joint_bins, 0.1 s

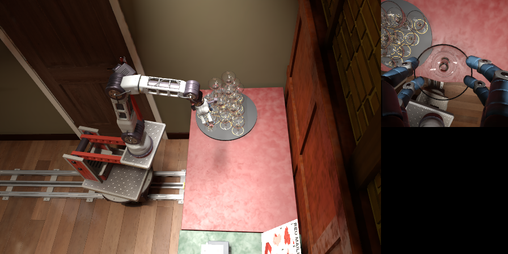R joints -9 0 99 4 67 75, 786 89 413, 24 10 -97, 38 -92 0, 74, tips 18 -48 147, 18 42 146, -18 41 146, -18 -44 147. Torso joints 312. Base. Camera 1168 -876 1852, -27 50 -82, 95 28 -13

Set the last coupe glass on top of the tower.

119 131 119 127 134 130 121 128 128 128 128 128 128 128 128 128 128 128 128 128 128 128 128
